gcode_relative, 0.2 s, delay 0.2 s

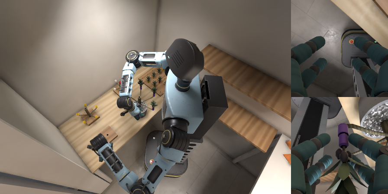R 267 -42 211, -37 -19 -91, 46 -89 0, 24, tips 19 -20 131, 19 20 131, -19 19 131, -19 -19 131. L 430 245 194, 0 0 -100, 0 -100 0, 39, tips 19 27 131, 19 -28 131, -19 -28 131, -19 28 131. Base. Camera 180 474 1201, 5 -55 -83, -99 -11 1

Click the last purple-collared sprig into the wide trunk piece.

T1 G91 G1 X0.0 Y-0.5 Z0.3 A0.0 B0.0 C0.0 S13.3
T2 G91 G1 X0.0 Y0.0 Z0.0 A0.0 B0.0 C0.0 S39.1
